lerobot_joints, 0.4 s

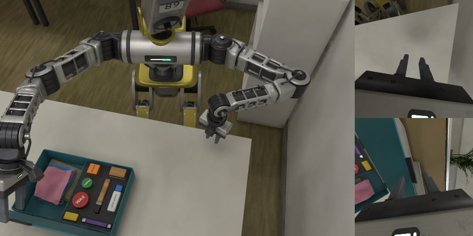R joints 107 29 -82 41 -107 77 -68, 697 -336 362, 61 -11 -79, 77 -15 62, 48. L joints 89 61 -88 133 91 -91 38, 320 205 131, 0 -1 -100, 56 83 -1, 28. Torso joints 331. Base. Camera 925 97 1132, -57 -3 -82, -4 100 0
{"right_j1.pos": 107.4, "right_j2.pos": 29.3, "right_j3.pos": -81.9, "right_j4.pos": 41.3, "right_j5.pos": -106.9, "right_j6.pos": 77.0, "right_j7.pos": -67.9, "right_grip.pos": 44, "left_j1.pos": 89.4, "left_j2.pos": 61.2, "left_j3.pos": -88.2, "left_j4.pos": 133.0, "left_j5.pos": 90.8, "left_j6.pos": -90.8, "left_j7.pos": 38.0, "left_grip.pos": 26, "t1.pos": 330.6, "forward.pos": 0.0, "left.pos": 0.0, "turn_left.pos": 0.0}

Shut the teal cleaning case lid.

{"right_j1.pos": 105.8, "right_j2.pos": 29.2, "right_j3.pos": -82.0, "right_j4.pos": 40.8, "right_j5.pos": -107.0, "right_j6.pos": 75.4, "right_j7.pos": -68.0, "right_grip.pos": 40, "left_j1.pos": 89.4, "left_j2.pos": 61.2, "left_j3.pos": -88.2, "left_j4.pos": 133.0, "left_j5.pos": 90.8, "left_j6.pos": -90.8, "left_j7.pos": 38.0, "left_grip.pos": 26, "t1.pos": 330.6, "forward.pos": 0.0, "left.pos": 0.0, "turn_left.pos": 0.0}
